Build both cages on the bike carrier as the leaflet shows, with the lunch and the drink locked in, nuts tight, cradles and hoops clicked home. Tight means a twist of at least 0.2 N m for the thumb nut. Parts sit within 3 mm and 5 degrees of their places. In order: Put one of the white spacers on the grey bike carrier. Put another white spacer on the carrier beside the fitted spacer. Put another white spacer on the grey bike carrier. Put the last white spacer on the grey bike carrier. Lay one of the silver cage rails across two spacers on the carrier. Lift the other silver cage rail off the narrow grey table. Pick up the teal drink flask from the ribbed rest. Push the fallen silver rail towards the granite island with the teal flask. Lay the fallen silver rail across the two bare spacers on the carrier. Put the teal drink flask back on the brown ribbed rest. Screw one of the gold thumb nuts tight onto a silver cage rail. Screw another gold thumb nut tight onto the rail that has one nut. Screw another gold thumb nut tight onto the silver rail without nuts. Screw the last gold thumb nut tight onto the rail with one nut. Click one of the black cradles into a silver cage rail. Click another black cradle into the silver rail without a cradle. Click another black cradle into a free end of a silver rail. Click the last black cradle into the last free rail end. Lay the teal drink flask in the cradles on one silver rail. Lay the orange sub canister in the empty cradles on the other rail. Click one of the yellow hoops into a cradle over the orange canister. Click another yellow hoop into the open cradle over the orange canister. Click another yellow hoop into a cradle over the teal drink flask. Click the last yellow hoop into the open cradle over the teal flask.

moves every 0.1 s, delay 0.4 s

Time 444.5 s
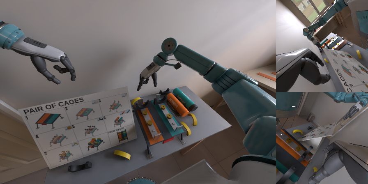C543 R511583349500600500406500467063t515493625i515600626m506543574e586553318 L432548318500600500408500461019t516478624i516430625m507457574e385525250 E479543

B491437501
B491435501
B492435501
B492436500
B492439500
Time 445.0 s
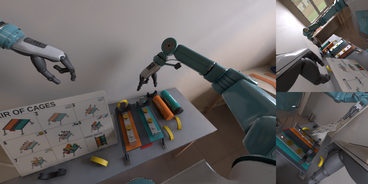C543 R511583349500600500406500467063t515493625i515600626m506543574e586553318 L432548318500600500408500461019t516478624i516430625m507457574e384525250 E479543

B492443501
B493449501
B494456500
B495465500
B497474500
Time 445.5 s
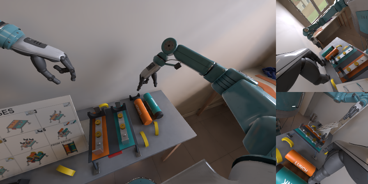C543 R511583349500600500406500467063t515493625i515600626m506543574e585553318 L432548318500600500408500461019t516478624i516430625m507457574e384525250 E479543

B498484500
hold
hold
hold
hold
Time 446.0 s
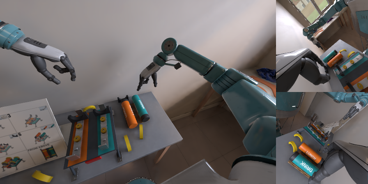C543 R511583349500600500406500467063t515493625i515600626m506543574e585553318 L432548318500600500408500461019t516478624i516430625m507457574e384525250 E479543

hold
hold
hold
E502500
E518502
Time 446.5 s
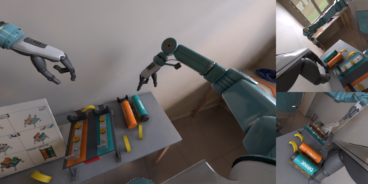C543 R511583349500600500406500467063t515493625i515600626m506543574e586553318 L432548318500600500408500461019t516478624i516430625m507457574e384525250 E479543

E547505
E577509
E594511
E591510
E566507
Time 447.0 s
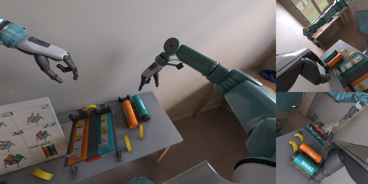C544 R520583348500600500404500474063t515493625i515600626m506543574e592553311 L438548323500600500405500467019t516478624i516430625m507457574e386525258 E483544

hold
hold
hold
hold
hold
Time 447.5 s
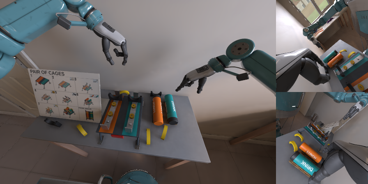C547 R566582330500600500401500515063t515493625i515600626m506543574e617552268 L481547340500600500400500508019t516478624i516430625m507457574e407524302 E507546

hold
R499499501t500499500i500501500
R495495507501500500500
R490493515502500500500
R483500526504500499500
R477509534505500499500
R475518537507500499500
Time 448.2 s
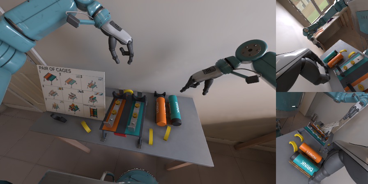C547 R566581331500600500401500516064t515493625i515600626m506543574e617551267 L483547340500600500400500510019t516478624i516430625m507457574e408524303 E508547

R476524536508500499500
R478530533508500498500
R479533530508500498500
R479536527508500499500
R479538526508500499500
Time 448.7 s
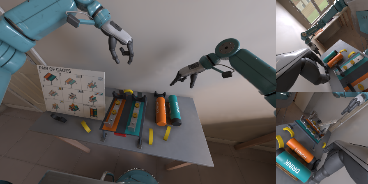C547 R555587348501600510401500516064t515493624i515600626m506543574e605553278 L483547340500600500400500510019t516478624i516430625m507457574e409524303 E508547

R480539523507500499500
R482538520507500499500e477512508
R486532515505500499500
R491523509503500499500
R496512504
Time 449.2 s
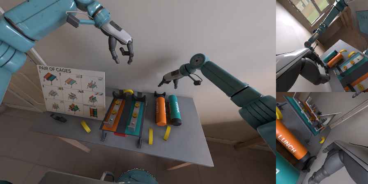C547 R544606363504597522401500516064t515493624i515600626m506543574e591561285 L483547340500600500400500510019t516478624i516430625m507457574e409524303 E508547

hold
hold
hold
R501507500
R501514501
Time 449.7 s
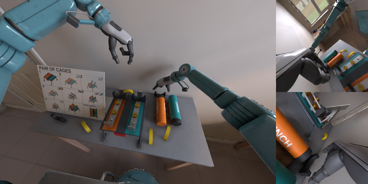C547 R539616367505596527401500516064t515493624i515600626m506543574e584564287 L483547340500600500400500510019t516478624i516430625m507457574e408524303 E508547

R500518501500500501500
R500518500t500502500i501500500
R500514499t500504501i500498501
R500509500t500516503i500486503m500500498
Rt500501500i500500499m500500501
R500501500t500512502i500490502m500500499
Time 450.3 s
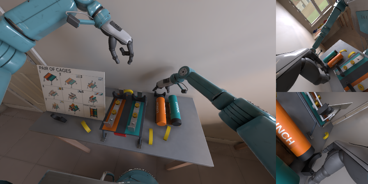C547 R540622367504596527401500516064t515493624i515600626m506543574e582567286 L483547340500600500400500510019t516478624i516430625m507457574e409524303 E508547

Rt501526501i501476502m500500497
Rt501538499i502466500
Ri502467500m500500497
Rm500500497
R501502500500500499500i502470500m500500497
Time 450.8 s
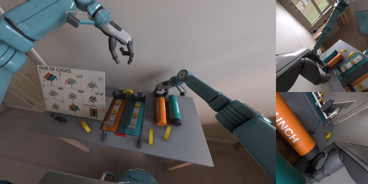C547 R540625367504596527401499516056t515498626i515594627m506543574e581568286 L483547340500600500400500510019t516478624i516430625m507457574e409524303 E508547

Rm500500497
hold
R502500499t502538499m500500497
R501490499
R499477498
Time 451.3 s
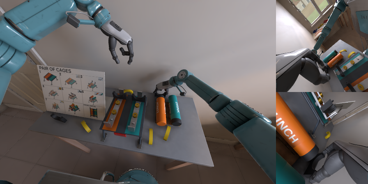C547 R539625368503596528401499516055t515497625i515590628m506544568e581568286 L483547340500600500400500510019t516478624i516430625m507457574e409524303 E508547

R495462495i501473499m500501498
R493454491
R490451487e520480498
R487452483
R484456478
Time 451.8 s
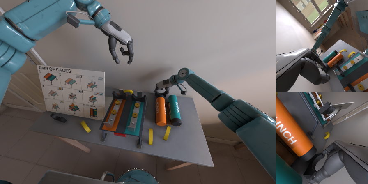C547 R539618367504596527401500516055t515497625i515589628m506544565e585565286 L483547340500600500400500510019t516478624i516430625m507457574e408524303 E508547

R481459474500501501500
R477465469
R474471465
R472480462499500500500
R471487460499501500500
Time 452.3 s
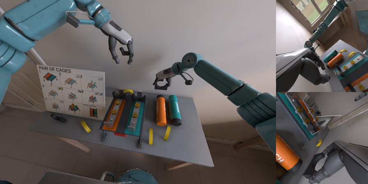C547 R532593358504596528401500516055t515497625i515589628m506545564e594556285 L483547340500600500400500510019t516478624i516430625m507457574e408524303 E508547

R470493459e501496500
R469499458e498498501
R469504458
R469509458
R470512458
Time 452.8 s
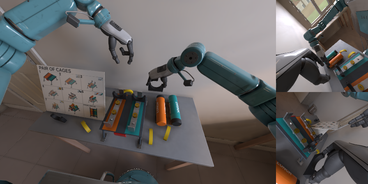C547 R518581338505596528402500518055t515497625i515589628m506545564e597553284 L483547340500600500400500510019t516478624i516430625m507457574e408524303 E508547

R471515459
R472518461500501501500
R474520463
R481519472
R488517482
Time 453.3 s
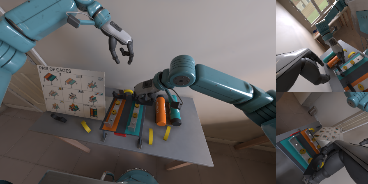C547 R502585315505596528402500518055t515497625i515589628m506545564e591557286 L483548340500600500400500510019t516478624i516430625m507457574e408524303 E508547

R494510492
R498503498
hold
hold
R500503500499500501500t502540499m500501499
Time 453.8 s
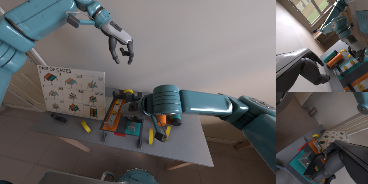C547 R492595300504596528402499519055t515497625i515589628m506545564e584564287 L483548340500600500400500510019t516478624i516430625m507457574e409524303 E508547

R499506500499500502500
R499507500
R500507500
R500508500
R500510500
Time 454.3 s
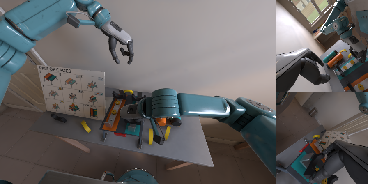C547 R491597300503596527402498519056t515497625i515589628m506545563e584565286 L483548340500600500400500510019t516478624i516430625m507457574e408524303 E508547

R500511500
R501513500
R501513501
Rt503539500i503471499
hold
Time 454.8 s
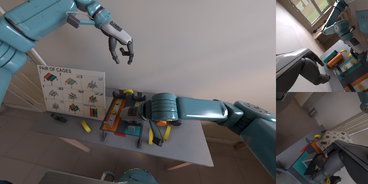C547 R491600300502596527402497519056t514496625i514589628m506546563e585568285 L483547340500600500400500510019t516478624i516430625m507457574e408524304 E508547

R501512501499500499500
hold
R501508501
R501504501
R501501501
R501498501
R501497500
R501498500
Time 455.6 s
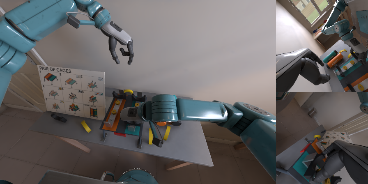C547 R491600300502596528402496519057t514496625i514588628m506546563e585568285 L483548340500600500400500510019t516478624i516430625m507457574e408524304 E508547

hold
hold
R500499500t500519502i501485501
Rt500499500i500501500
R501500500
R501501500t500499500i500502500
